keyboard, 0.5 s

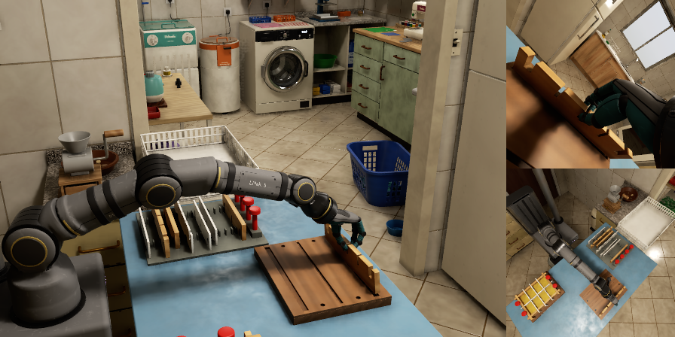R 218 675 1122, 18 98 0, 94 -17 30, 8, tips 13 28 105, 20 50 105, 6 49 105. Base. Camera 752, -1 39 92, 100 2 0

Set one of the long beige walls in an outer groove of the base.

> d2 f6 i1 j3 x8
